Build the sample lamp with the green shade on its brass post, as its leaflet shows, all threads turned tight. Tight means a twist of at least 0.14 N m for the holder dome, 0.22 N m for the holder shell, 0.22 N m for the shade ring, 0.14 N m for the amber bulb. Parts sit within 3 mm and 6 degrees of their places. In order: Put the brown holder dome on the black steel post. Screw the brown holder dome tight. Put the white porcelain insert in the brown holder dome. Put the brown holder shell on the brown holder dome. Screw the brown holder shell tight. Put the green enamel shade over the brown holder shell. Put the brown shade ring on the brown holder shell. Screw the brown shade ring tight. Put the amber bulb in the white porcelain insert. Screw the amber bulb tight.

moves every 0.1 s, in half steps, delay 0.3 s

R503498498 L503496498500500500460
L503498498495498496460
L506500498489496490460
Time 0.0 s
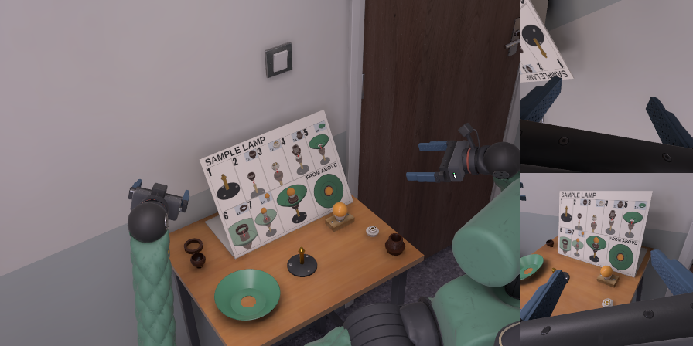C538 R585735558415528545544491589110e700823547 L424731540497533594405470508110e432822427

L512508500478492481472
L517518501466486470500
L520532501454478463500
L521544499448472460500
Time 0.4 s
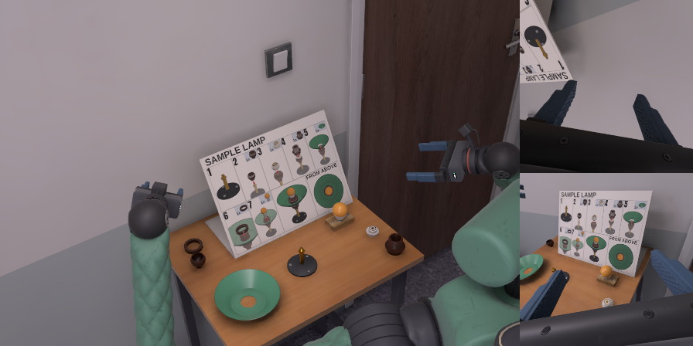C538 R586735558415529544544491589110e700823547 L425731540497538592403475507068e431819427

L522556497445466460500
L524568496444462462500
L524582496445460467500
L524594494444456472500
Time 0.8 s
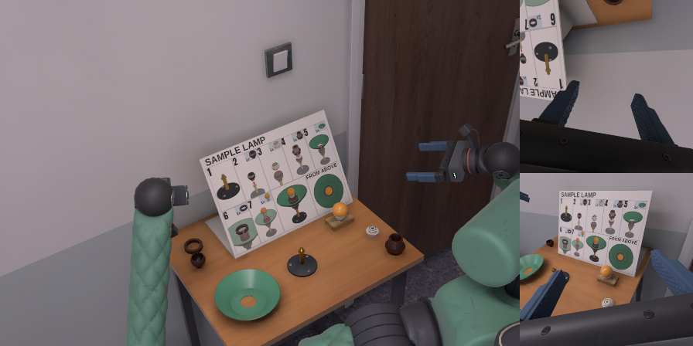C538 R586735558415529544544491589110e700823547 L429740541497567574400503494068e423804425

L523600495447456477500
L522604493450456482500e476410482
L520604494454458487500e474388479
L517594493458464491500
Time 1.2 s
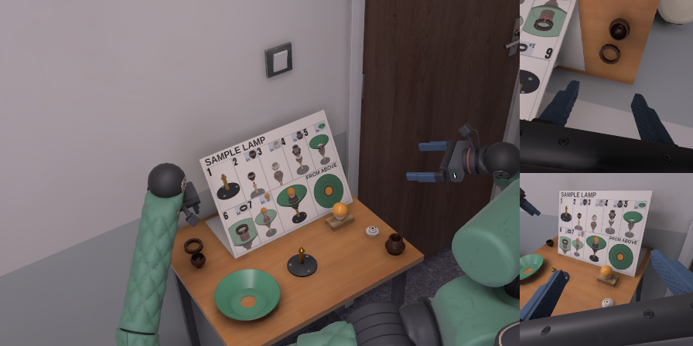C538 R586735558415529544544491589110e700823547 L433759540498592540410516459068e417788422

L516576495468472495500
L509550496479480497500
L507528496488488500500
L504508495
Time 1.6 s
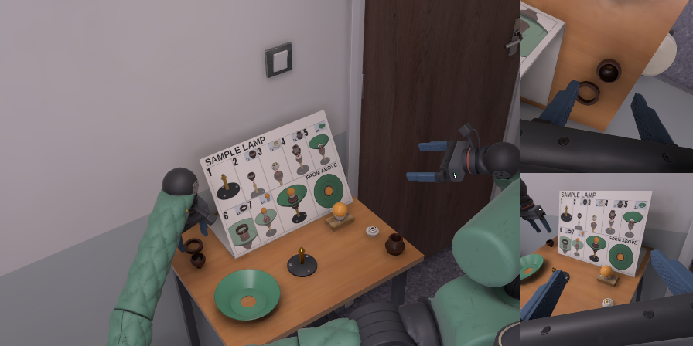C538 R586735558415529544544491589110e700823547 L437781540500600508427505432068e412769419

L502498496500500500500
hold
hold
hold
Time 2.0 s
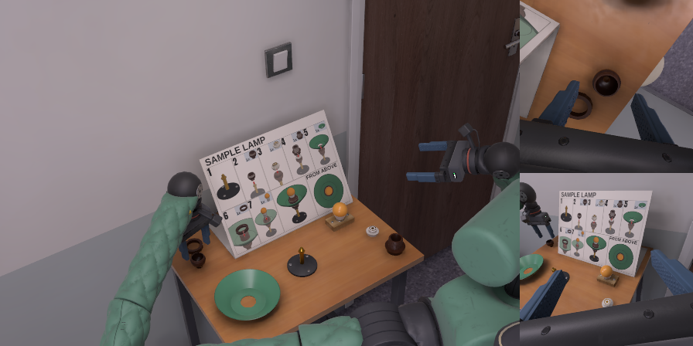C538 R586735558415529544544491589110e700823548 L438787540499600500433499426068e411760420

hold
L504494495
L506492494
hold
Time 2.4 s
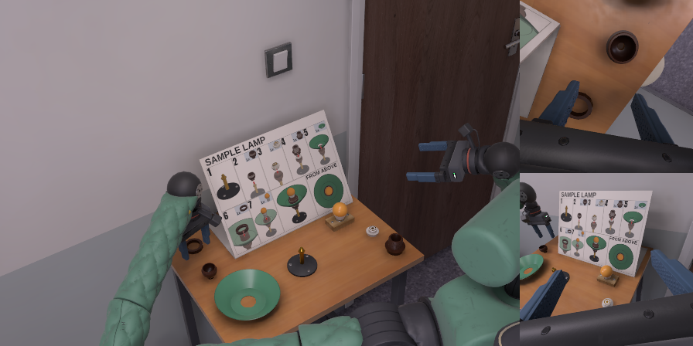C538 R586735558415529544544491589110e700823547 L438787540500600500432500426068e411760420

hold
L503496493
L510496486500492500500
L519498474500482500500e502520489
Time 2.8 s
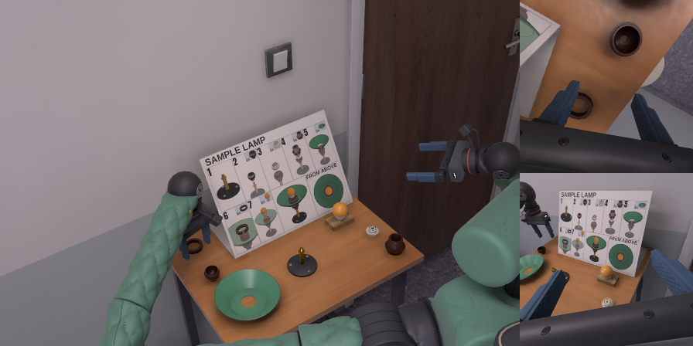C538 R586735558415529544544491589110e700823547 L438786539500600500432500426068e411760420

L532504458500472500500e506532480
L540508448500466500500e506530470
L541518449500466500500e507526471
L533528462500474500500e506516477
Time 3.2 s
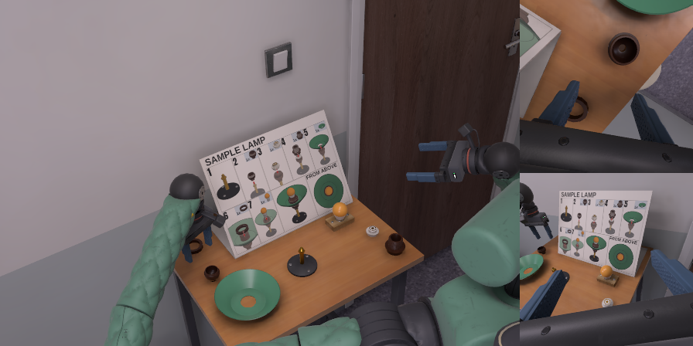C538 R586735558415529544544491589110e700823548 L441786536500600500439500421068e411765419

L519534478500484500500e503498479
L508536490e499484484
L504528495e498482494
L501516497e499494498
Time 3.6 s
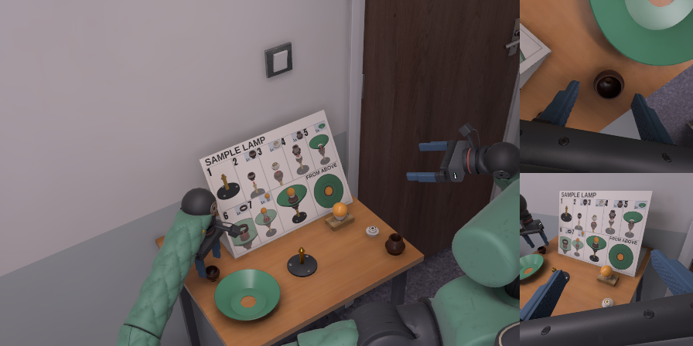C538 R586735558415529544544491589110e700823547 L448792527500600501458500409068e413773412

L502506499500500500500
hold
hold
hold
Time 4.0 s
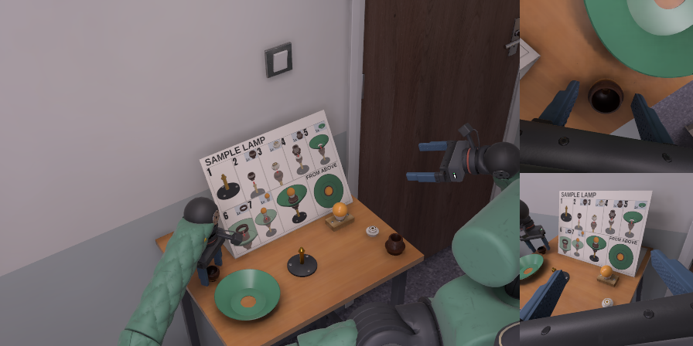C538 R586735558415529544544491589110e700823547 L448797526500600500459500409068e414773409

L502496499500500500460
L502496499500500500460
L501496497500500500460
L501496497500500500460
L502496499500500500460
L503496498500500500490
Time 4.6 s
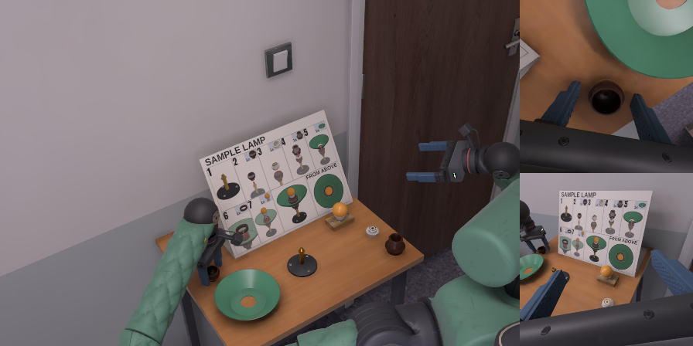C538 R586735558415529544544491589110e700823547 L449798526500600500459500409054e414773409

L503496498500500500490
L502496499500500500490
hold
hold
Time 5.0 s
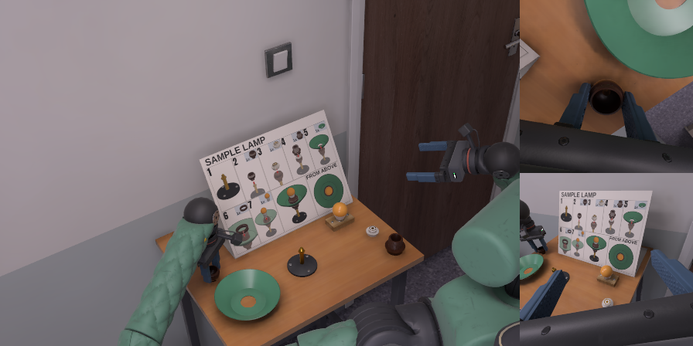C538 R586735558415529544544491589110e700823547 L449798526500600500459500409041e414773409

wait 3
L502486496
L505472497
L517456501500494500500
L533444503500486500500
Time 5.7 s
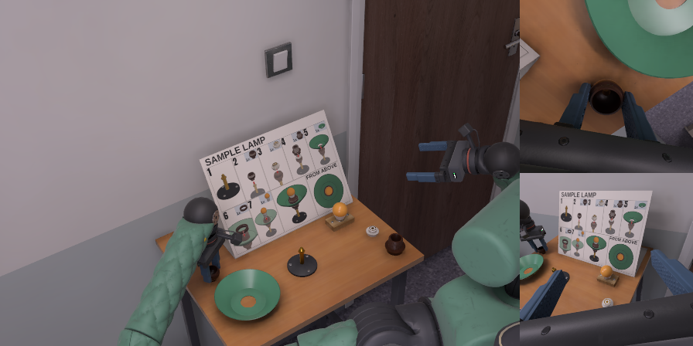C538 R586735558415529544544491589110e700823547 L448797526500600500459500409041e414773409

L557438506500478500500
L578438509500470500500
L593442511500462500500
L603450511500458500500
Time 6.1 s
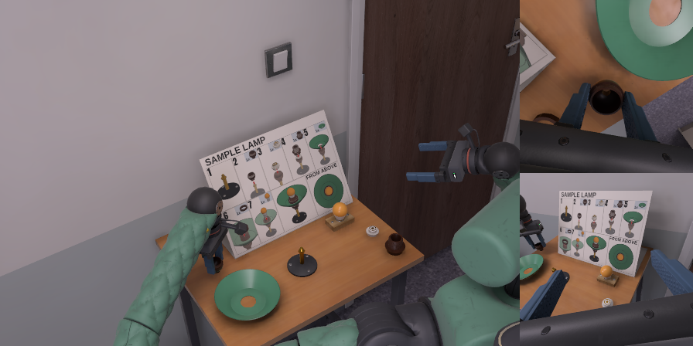C538 R586735558415529544544491589110e700823547 L453788527500600500466500406041e412768412

L610456512500454500500
L613462512501454497500e514352565
L614468514501454497500
L614474514501454497500
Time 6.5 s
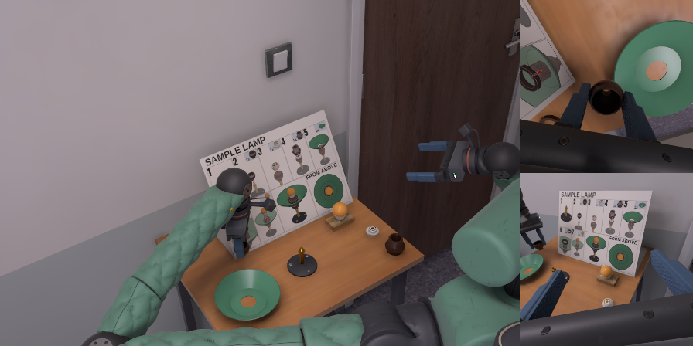C538 R586735558415529544544491589110e700823547 L473777530499600500494500400041e410743421

L609478513502454499500
L596486511500460500500e539398575
R501496497 L569492507499472498500e532434560
L547494505501482497500
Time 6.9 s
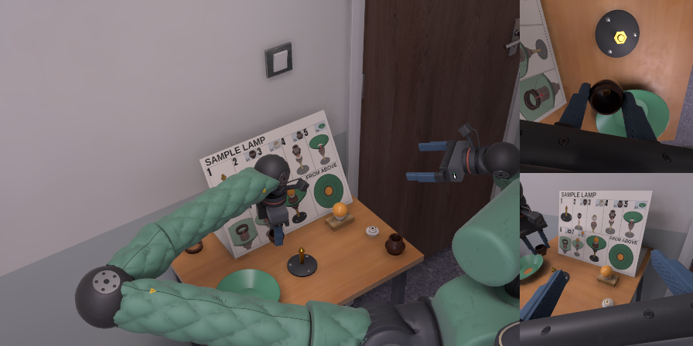C538 R585735558415529544544491589110e700823547 L497772533500600500528500404041e415712435

L524494501
hold
L503498498500498500500
L502498499
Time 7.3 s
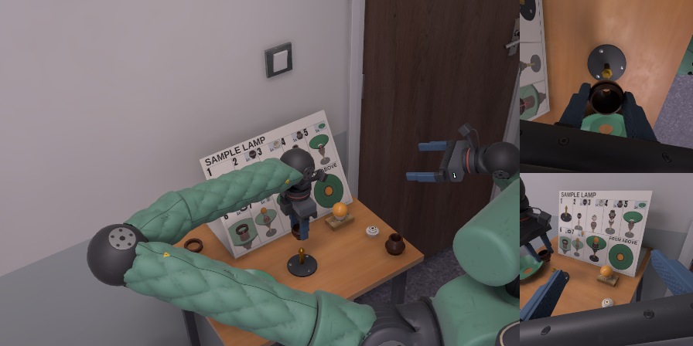C538 R585735558415529544544491589110e700822548 L510770534500600500545500411041e422695446

hold
hold
hold
L502506499
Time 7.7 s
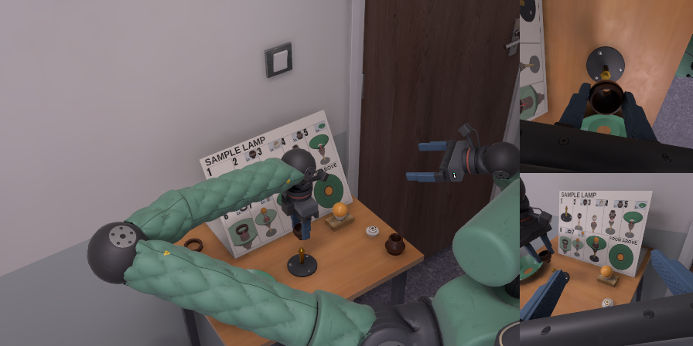C538 R585735558415529544544491589110e700822548 L510770534501600500546499411041e422695447

L502516499
L501528497
L501534497
L502532499
L502526499
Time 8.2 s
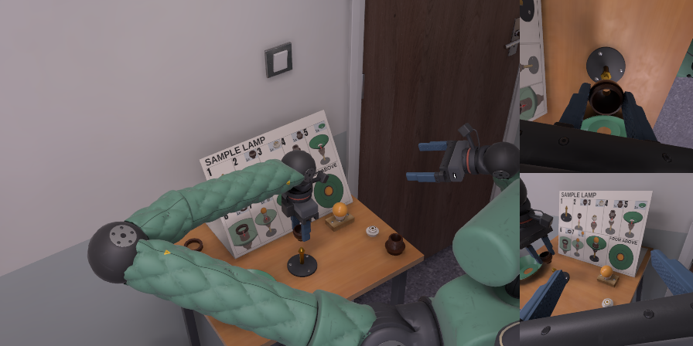C538 R585735558415529544544491589110e700823548 L510772534500600500546500411041e422695447

L502514499
L502504499
hold
hold
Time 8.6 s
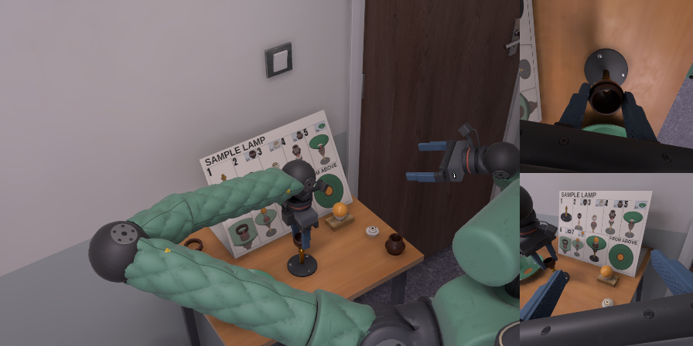C538 R585735558415529544544491589110e700822548 L510780534501600500546499411041e422696449

L501500497
L501502497498508501500
L502502499499546503500e498510516
L502498499501588502500
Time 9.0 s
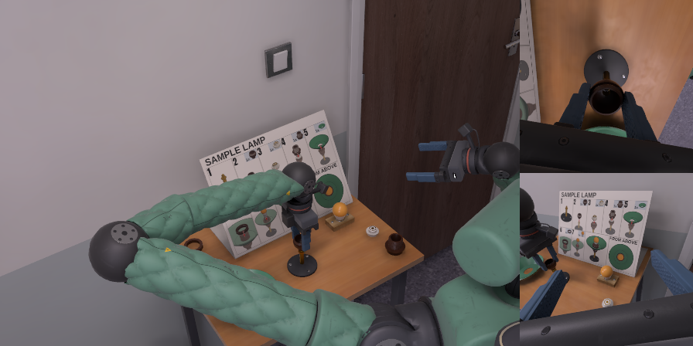C538 R585735558415529544544491589110e700822548 L510781534501600500546500411041e422696449

L502498499500610500500
L502498499500612500500e493520512
L502498499500614500500
L502498499500612500500
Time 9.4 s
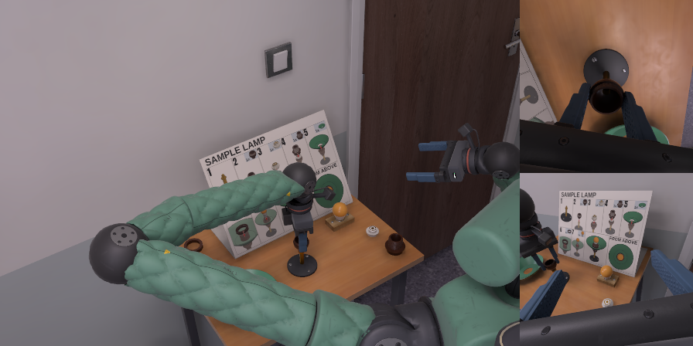C538 R585735558415529544544491589110e700823548 L510781534500600499505499400041e421699450

L502498499500614500500e497514509
L501498497500614500500
L501498497500612500500
L501498497500614500500e495516508
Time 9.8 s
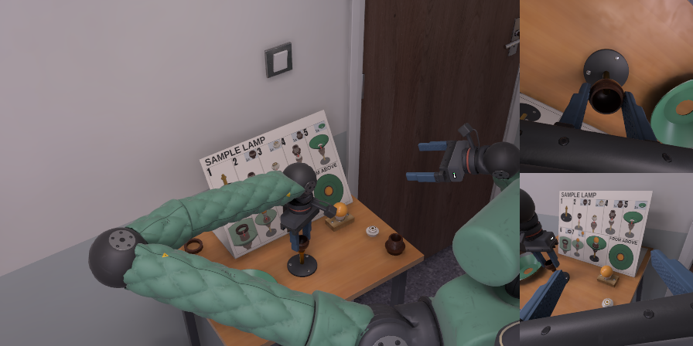C538 R585735558415529544544491589110e700822548 L510781535499600500429499430041e420702450

L501498497500612500500
L501498497500612500500e494518506
L501498497500614500500
L501498497500612500500
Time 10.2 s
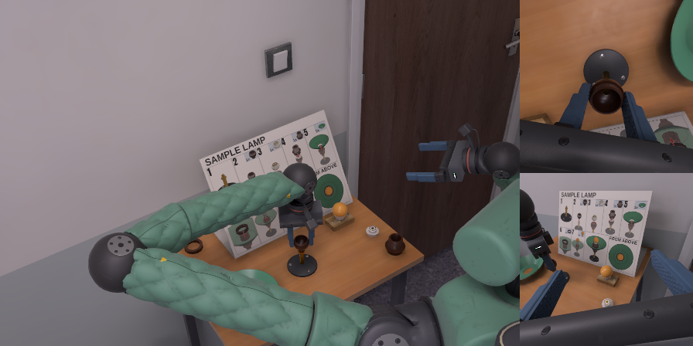C538 R586735558415529544544491589110e700822548 L510781535499600500400499505041e419705451

L501498497500612500500e498512508
L501498497498612501500
L501498497498614501500e495512508
L501498497500614500500
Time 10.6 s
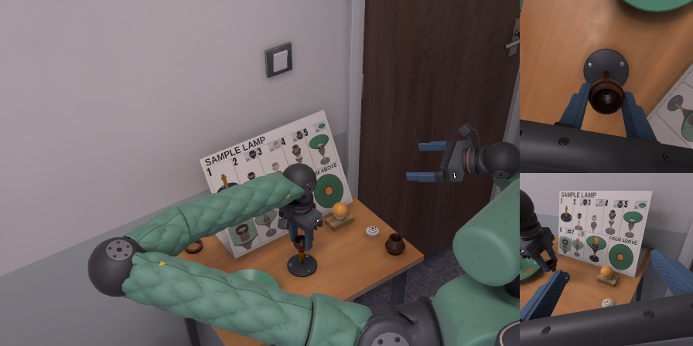C538 R585735558415529544544491589110e700822548 L510781535500600501436499577041e418708450

L501498497500612500500
L499498498500612500500e501506509
L499498498500612500500
L499496498501610502500e499510510
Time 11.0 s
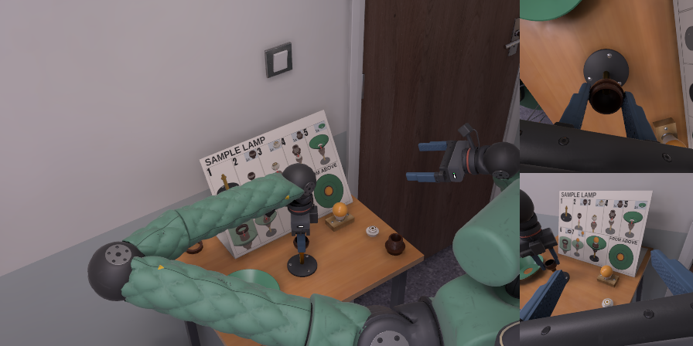C538 R585735558415529544544491589110e700823548 L510781534501600501514499599041e417711451

L499496498501612502500
L499496498500614500500
L499496498500612500500e502508511
L500496500501610502500
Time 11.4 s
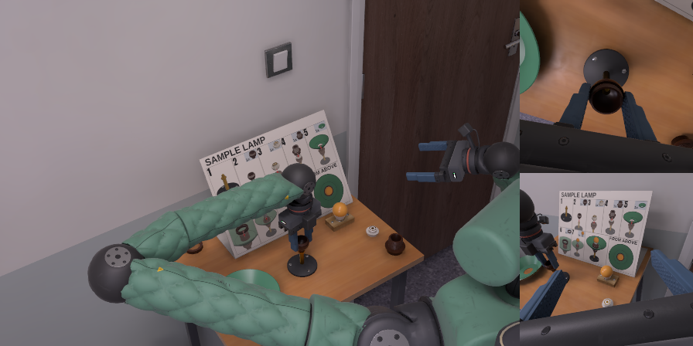C538 R585735558415529544544491589110e700822548 L510781534501600500582499557041e416713451

L500496500501612502500
L502496499500608500500e499506510
L502496499500566500500
hold
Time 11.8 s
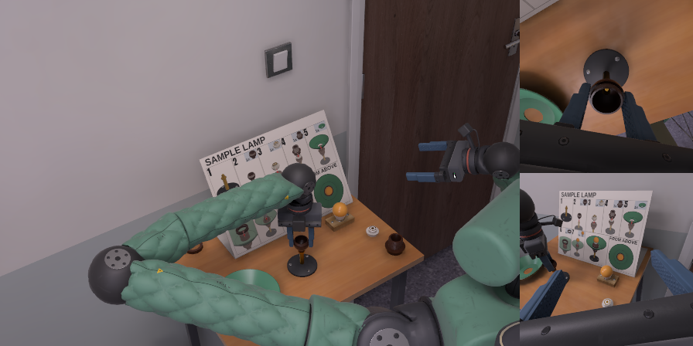C538 R585735558415529544544491589110e700823548 L510782534500600499597499478041e416715451

hold
L502496499500500500500
hold
L502496499500500500510
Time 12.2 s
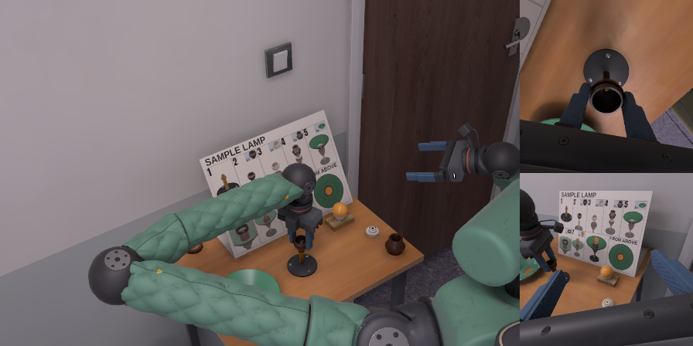C538 R585735558415529544544491589110e700822548 L510782534500600499581499441041e416716452

hold
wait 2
L502498499500492500500
L502498499501454502500
L502498496501412502500
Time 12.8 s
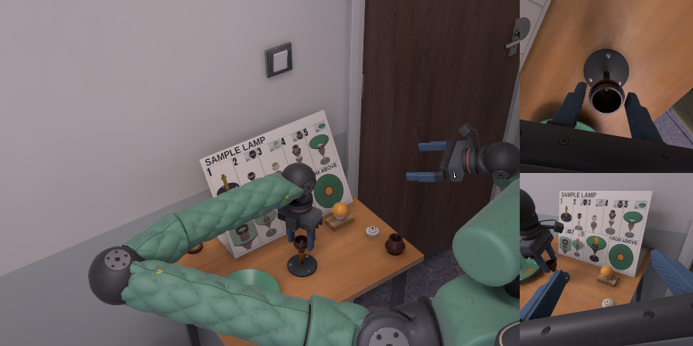C538 R585735558415529544544491589110e700823548 L510781534500600499581499441051e416716452

L502498496500390500500e502496503
L502496499500388500500
L502498499500388500500e502496506
L502498499501386502500
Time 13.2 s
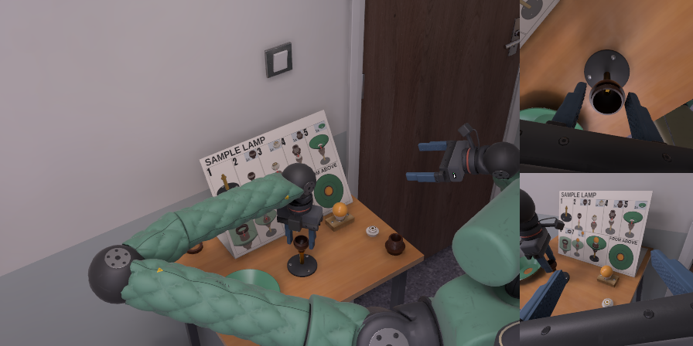C538 R585735558415529544544491589110e700823548 L510782534500600500596500472051e416714452

L503498498501388502500
L503496498500388500500e504490507
L503498498500386500500
L501498497500388500500e503494505
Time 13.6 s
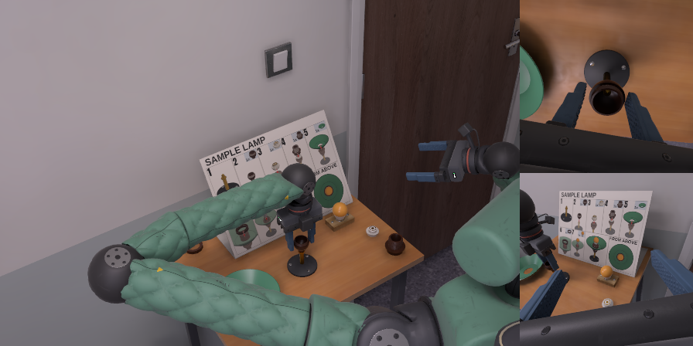C538 R585735558415529544544491589110e700822548 L510782534500600500585500552051e416713451

L502496499500386500500
L502496499500388500500e503492505
L502496499500388500500
L502498499500386500500e504490507
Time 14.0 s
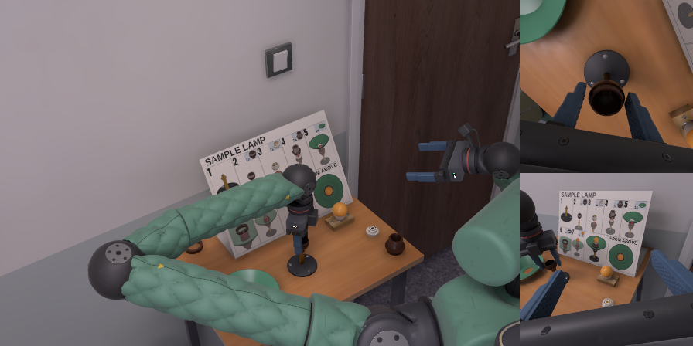C538 R585735558415529544544491589110e700823548 L510782534500600500519500598051e417711451

L502496499501386502500
L503496498501386502500e504488507
L503496498500386500500
L501498497500386500500
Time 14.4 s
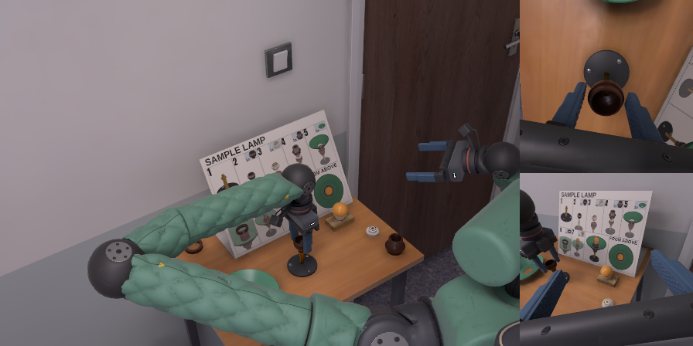C538 R585735558415529544544491589110e700822548 L510782534501600500440501580051e417709451

L502496499500388500500e507484507
L503496498500388500500
L502498499500386500500e505488508
L502496499500384500500
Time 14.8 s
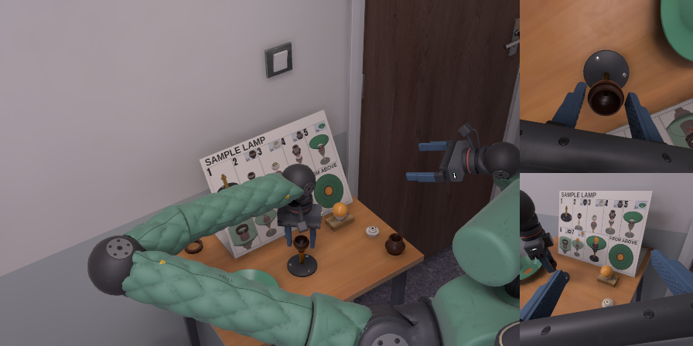C538 R585735558415529544544491589110e700823548 L510782534500600500400500508051e418706450

L501498497500388500500e507484507
L502496496498394501500
L503496498498434501500
L502496499500476500500
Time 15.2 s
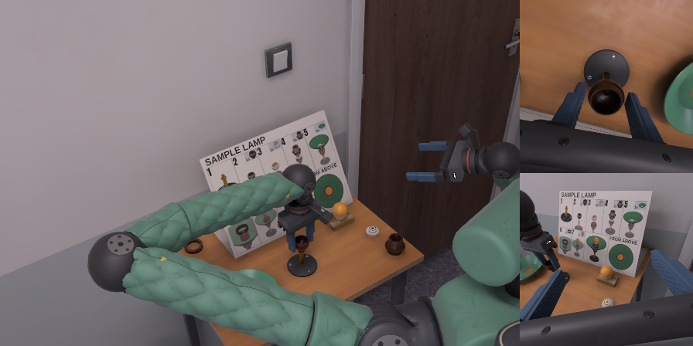C538 R585735558415529544544491589110e700822548 L510782535500600500426501432051e419704450

hold
hold
hold
hold
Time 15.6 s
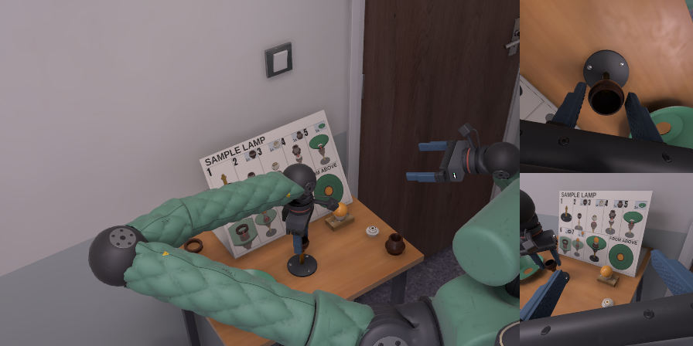C538 R586735558415529544544491589110e700823548 L510782534500600500469500405051e420701450

L503496498501500502460
L503498498501500502460
L502498499500500500460e501506509
L501498497500500500460
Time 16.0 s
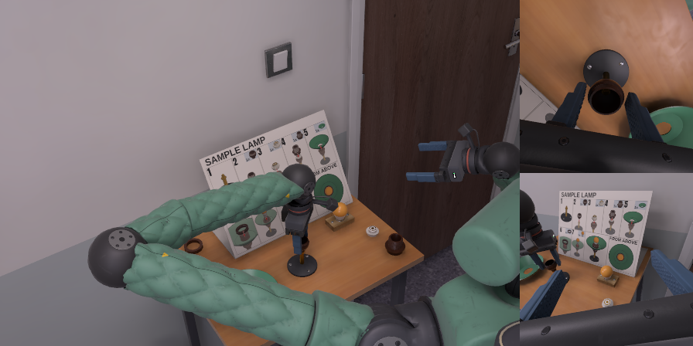C538 R585735558415529544544491589110e700822548 L510782534500600500469500405051e420701450

L501498497500500500490
L501498497500500500490
L502498499500526500490
L502498499500570500500
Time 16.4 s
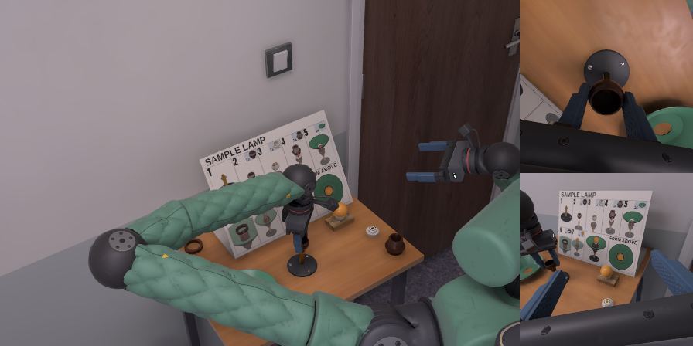C538 R585735558415529544544491589110e700823548 L510782534500600500469500405042e420702450

L502498499500602500500e495516510
L501498497500610500500
L501498497500610500500
L501498497500608500500e499510510
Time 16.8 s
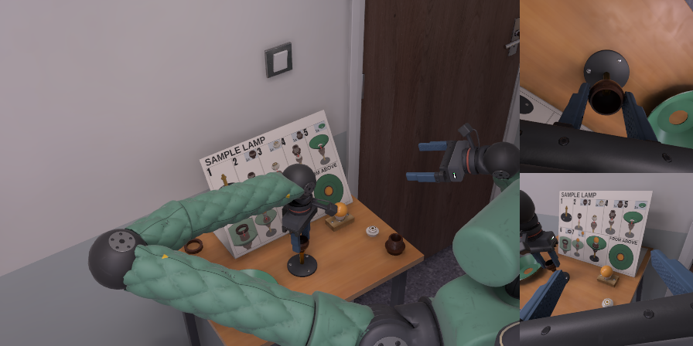C538 R585735558415529544544491589110e700823548 L510782535500600500440500420042e420702450

L502498499500610500500
L502498499500608500500e498514511
L502498499500610500500
L501498497500610500500
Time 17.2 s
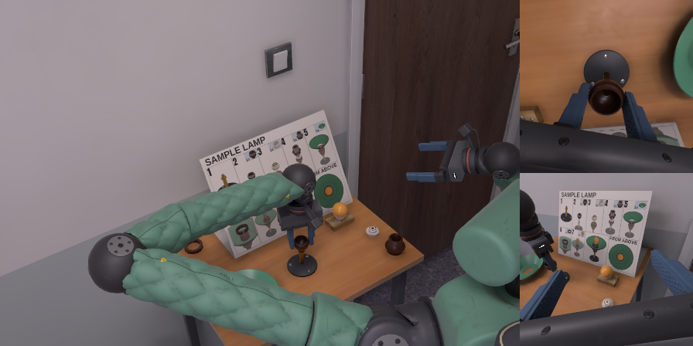C538 R585735558415529544544491589110e700822548 L510782535500600500401500488042e419705450

L501498497500608500500e495514508
L502498499500608500500
L502498499500608500500
L502498499500610500500e498510508
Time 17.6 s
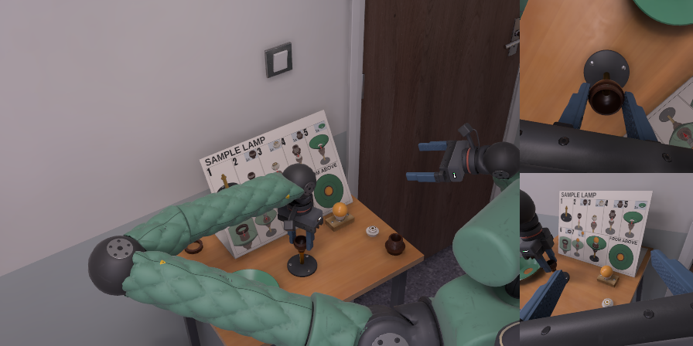C538 R585735558415529544544491589110e700822548 L510782535500600500423500564042e418708451

L502498499500610500500
L501498497500610500500
L501498497500608500500e498510508
L502498499500610500500
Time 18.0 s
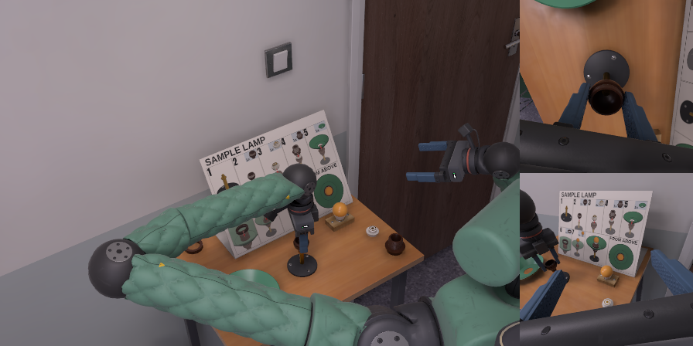C538 R585735558415529544544491589110e700823548 L510782534500600500493500600042e417710451

L502498499500610500500
L502498499500610500500e498510508
L502498499500608500500
L502498499500608500500
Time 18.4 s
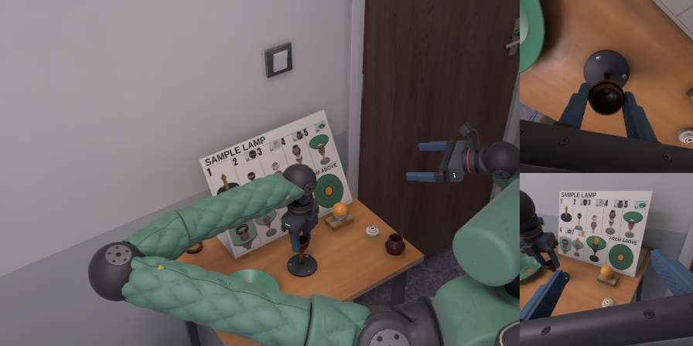C538 R585735558415529544544491589110e700822548 L510782534500600500567500574042e417712452

L502498499500608500500e501506509
L502498499500610500500
L502498499500610500500
L502498499500590500500e501506509
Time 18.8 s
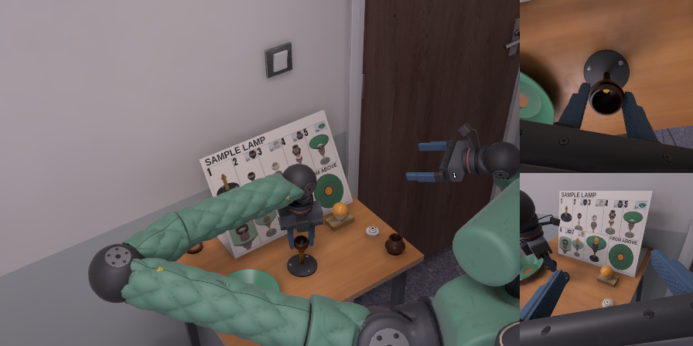C538 R585735558415529544544491589110e700822548 L510782534500600500600500504042e416714452

L502498499500548500500
hold
hold
L502498499500500500510
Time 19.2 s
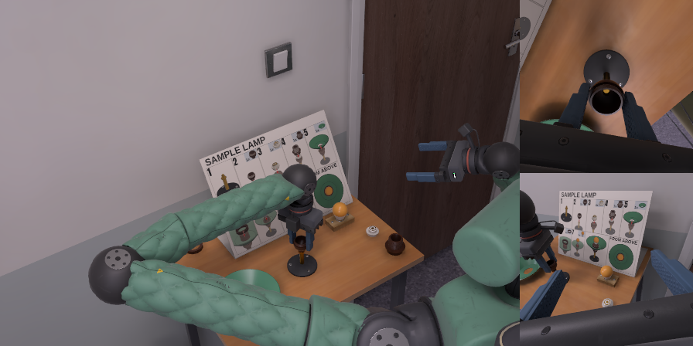C538 R585735558415529544544491589110e700823548 L510782534500600500579500439042e416715452

L502498499500500500509
hold
hold
L502496496500494500500
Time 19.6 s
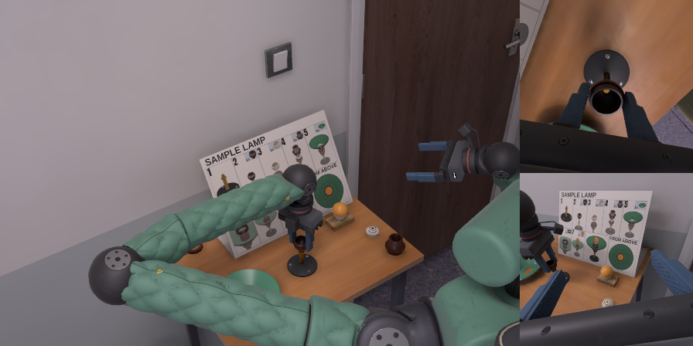C538 R585735558415529544544491589110e700823548 L510782535500600500578500437052e416716452

L502496496500460500500
L502496499500418500500
L502498499500396500500e503494508
L503496498500392500500
